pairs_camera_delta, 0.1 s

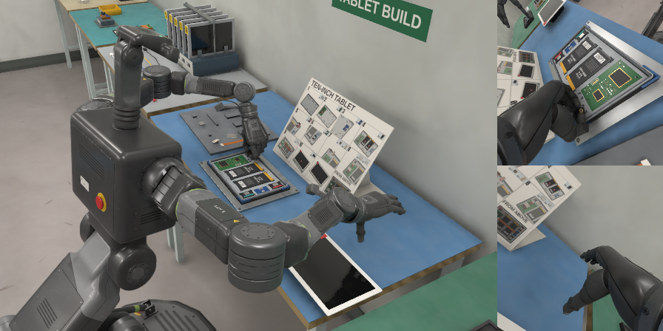R 326 146 1196, 36 65 66, 72 -65 24, 96, tips 15 -12 123, 21 106 124, 4 106 125, -13 107 122, -28 104 102. L 3 -35 1634, -7 75 66, -42 -62 66, 6, tips 17 -32 106, 18 -62 108, 6 -44 74, -10 -40 66, -21 -39 60. Base. Camera 878, 1 -84 -55

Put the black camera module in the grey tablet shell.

R: position x=+0 y=+0 z=+0 thumb thumb_x=+0 thumb_y=+0 thumb_z=+0 | L: position x=+0 y=+0 z=+0 rotation rx=+0.1 ry=-0.1 rz=+0.0 grip=-4 thumb thumb_x=+0 thumb_y=-2 thumb_z=+0 index index_x=+1 index_y=+5 index_z=+0 middle middle_x=+0 middle_y=+0 middle_z=+0 ring ring_x=+0 ring_y=-1 ring_z=+0 little little_x=+0 little_y=+0 little_z=+0
